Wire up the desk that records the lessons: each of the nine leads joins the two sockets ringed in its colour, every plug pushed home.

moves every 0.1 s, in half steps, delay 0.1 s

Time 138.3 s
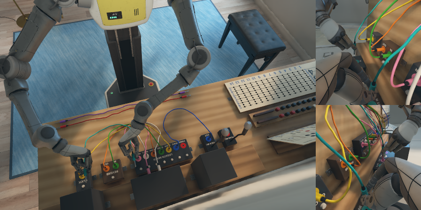C563 R423728284516564425596507526002t516537634i517563635m507549568r489547560e347673383 L476728300527562426595493529002t516464635i518439636m507451567r489453560e549669399

Rt500507498 Lt505489497
Rt500507498 Lt505489497
Rt500507498 Lt505489497
R502500501t500507498 L500500502t505489497
R505502488502500501500t500507498 L505504488502498500500t505489497
R510506473507500502500 L511508470504496501500t505489497
R515510459509500502500 L516514457507494502500t505489497
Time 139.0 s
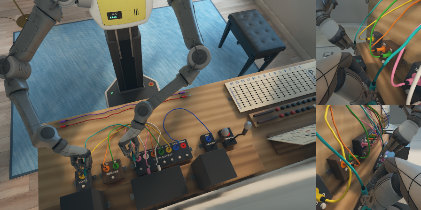C563 R423728283516564425596507526002t516538634i517563635m507549568r489547560e348673382 L476728299527562427595493529002t516464635i518439636m507451567r489453560e549669398

R515512453511502503500t500508498i501493498 L517516453509494504500t505489497
R513506462t500508498 L513508460t505487497i502513496
R508500475t500510497i501491497 L508500475502498501500t505485496i502515495
R507498488t500509497 L507498486t505486496
R505498488t500506498i501493498 L505498488t505490497i502512496
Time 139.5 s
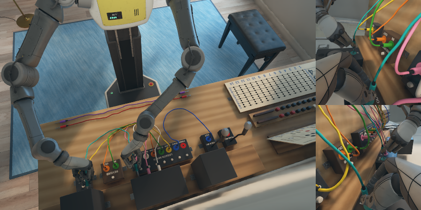C563 R426731273514570430596507526002t516538634i517563635m507549568r489547560e359672374 L479731288529567431594493533002t516463635i517439637m507451567r489453560e541666394

R504498493t500506498 L504500493t505490497i502512496
Rt500507498 Lt505490497
R502502501t500507498 Lt505490497
Rt500507498 Lt505489497
Rt500507498 Lt505489497
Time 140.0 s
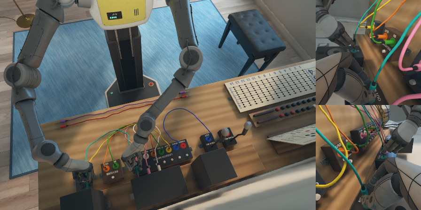C563 R427731271514570429596507526002t516538634i517563635m507549568r489547560e361672373 L480730286529567431594493533002t516464635i517439636m507451567r489453560e540665394

Rt500507498 Lt505489497
Rt500507498 Lt505489497
Rt500507498 L503502503t505489497
Rt500507498 Lt505489497
Rt500507498 Lt505489497
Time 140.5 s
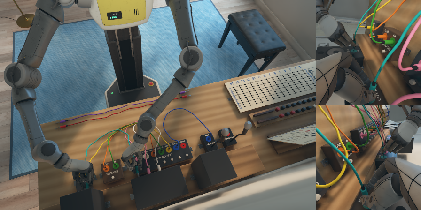C563 R427731271514569429596507526002t516538634i517563635m507549568r489547560e361672373 L480730286529567431594493533002t516464635i517439636m507451567r489453560e540665394

Rt500507498 Lt505489497
Rt500507498 Lt505489497
R502498501t500507498 L502500501t505489497m500500501r500501500
R505498495t500506498 L505500495t505490497i502511496
R505500488t500506498 L505500488t505490497
R505502486t500506498 L507500486t505490497
R505500486t500508498i501492497 L507500488t505489497
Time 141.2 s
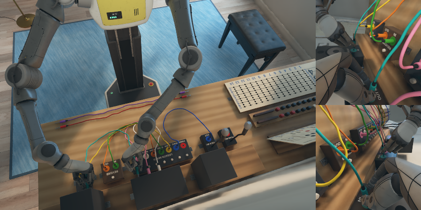C563 R427731270514570430596507526002t516537634i517563635m507549568r489547560e363672372 L480730285529567431594493533002t516464635i518439636m507451568r489454560e538665393

R507498486t500510497i501491496 L507502488t505487496i501513496
R505500488t501511497i502489496 L506502490t505485496i502515495
R503500497t501514496i502488496 L503502497t505484495i502517494
R501500504t500508498i501493498 L504500501t503490498i501510497
Rt500501500i500499500 Lt500498500i500501500
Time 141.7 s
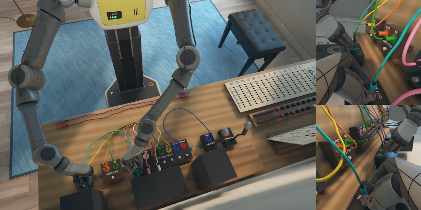C563 R428731267514570430596507526002t516538634i518562634m507549568r489547560e366672370 L481730283529567431594493533002t516464634i517440636m507451568r489454560e536665392

Rt500499500i500501500 L504500501t500501500i500499500
Rt500499500
Ri500501499 Lt500501499i500499499
Rt500499500 Lt500501500
Lt499504500i499496500
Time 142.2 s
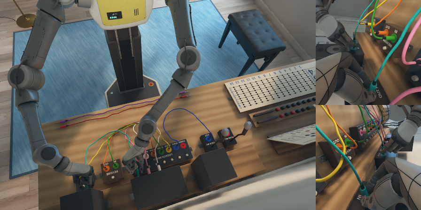C563 R428731267514570429596507526004t516536634i517564635m507549568r489547560e366672370 L481730283529567431594493533005t516465634i517437636m507451568r489454560e537665392

Rt500499499 Lt499505500i499492499m500500502r500502504
Lt499503500i499494500m500503505r500501506
Lt500500499i500498500m500503506r500500507
R498500509t500499501i500501501m500498503r500498504 L498502511t500498500i500501500m500501507r500501506
R494502524i499502501m500499504r500497507 L494504526r500501505
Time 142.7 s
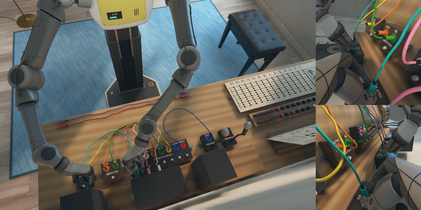C563 R428731267514569429596507526006t516535633i517564634m507549568r489547560e366672370 L481730283529567431594493533011t515469634i516430636m507454573r489455566e537665392

R491504537t500499501i499503501m499499508r500497507 L491504539m500499504r500501503
R491504539r500499505 L491504541t500499500
R493504532r500500504 L496504534m499500502e515498504
R498502517m500500502r500500503 L498504519e506494499
Rm500500502 Le499492496
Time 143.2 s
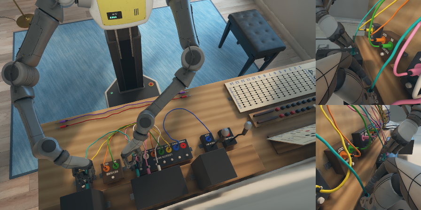C563 R426731275513569429596507526008t516533634i516568635m507547576r489544569e358672375 L479731290529567431594493533009t516467634i516431636m507453579r489456571e542667395

Rm500500502 Lm500499501
Rt500504500i500498500m500500503 Lt500497500i500503500
R501498504t501506500i500496500 Lt501495500i501506500
Lt501495500
Rt501505500i501495500 Lt501495500i501506500
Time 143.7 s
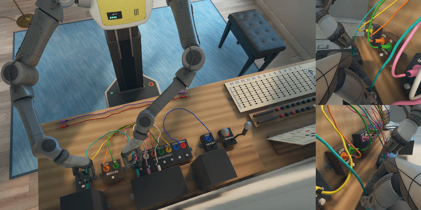C563 R426732275514570429596507526004t516536635i517566635m507547579r489544571e357672375 L479732291529567431594493533005t516465634i517434636m507453580r489456571e542667395

Rt501505500i501495500 Lt500496500i500505500
Rt501505500i501495500 Lt500496500i500506500
Rt500500499i500495500 Lt501496500i501506499
Rt501506498i501494498 Lt500497499i500504499
Rt502514495i502488495m500500497r500500498 Lt501491498i502510497m500500498r500500499
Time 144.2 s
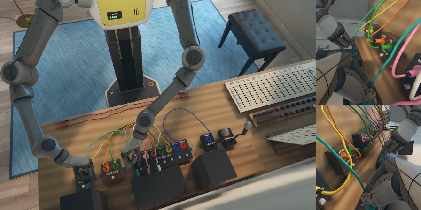C563 R426731275514569429596507526000t517541635i517561636m507547580r489544571e357672375 L479731291529567431594493533000t517460635i517441636m507453580r489456571e542667395

Rt502521493i503483493r500500497 Lt501487496i502514495m500500496r500500497
R502500501t502519493m500500496r500500497 L502500500t502485495i503516494
R505500495t502519493m500500497r500500497 L504500493t502484495i503517494m500500497r500500497
R507500486t502518493m500500497r500500497 L507500486t502484494i503518493m500500497r500500497
R507500480t502518493m500500497r500500497 L509502479t502482493i503519492m500500497r500500497
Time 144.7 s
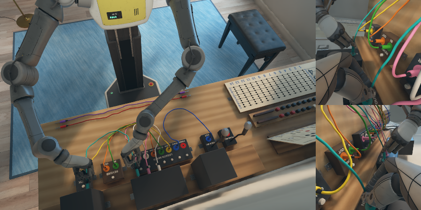C563 R426732275514570430596507526000t517542634i517560636m507547576r489544567e358673375 L479731291529567431594493533000t517459635i518442636m507453576r489456568e542667395

R510502473t502518493m500500497r500501497 L512504472t502481493i504520492m500500497r500499497
R511502469t502518493m500500497r500501497 L515504468t502481493m500500497r500499497
R513502468t502518494m500500497r500501497 L515504468t502480493m500500497r500499497
R509502471t502519493m500500497 L514502472t502480493m500500497r500499497
R511502470t502519493m500501497r500501498 L517500469t502479493i503517493m500500497
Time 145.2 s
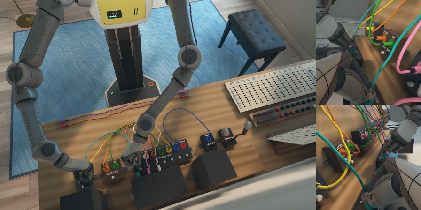C563 R427731271514570430596507526000t517542634i518559635m507547571r489545562e363673372 L479731287528567432594493532000t517461635i518444635m507452571r489455563e538666394

R513502468t502519493 L520502464t502478493m500499498r500499498
R513498468t502519493r500502499 L517504467t502478493m500499498r500499499
Rt502519493 L517502469t503478493
Rt502519493 L517502469498500499500t503478493
Rt502519493 Lt503478493
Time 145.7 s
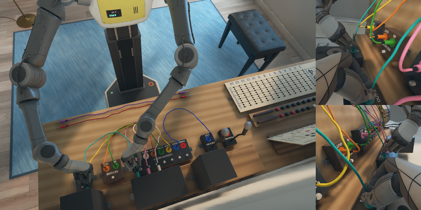C563 R427732270514570430596507526000t517542634i518559635m507548568r489547560e367673371 L480731286528567432594493533000t516462635i518444636m507451568r489453560e535665393

Rt502519493 Lt503478493
Rt502519493 Lt503478493
Rt502519493e514480480 Lt503478493
Rt502519493e508464475 Lt503478493
Rt502519493e506458474 Lt503478493
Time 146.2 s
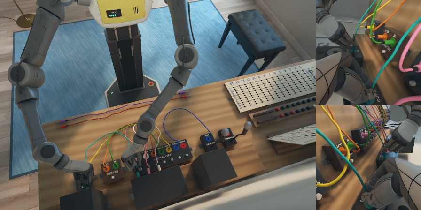C563 R427732270514570430596507526000t517542634i518558635m507548568r489547560e367672370 L480731286529567432594494533000t516462635i518445635m507451567r489453560e536666393

R515498468t502519493e506458476 Lt503478493
Rt502519493e510460475 Lt503478493
Rt502519493e512460474 Lt503478493
Rt502519493e513458476 Lt503478493
Rt502519493e515458476 Lt503478493
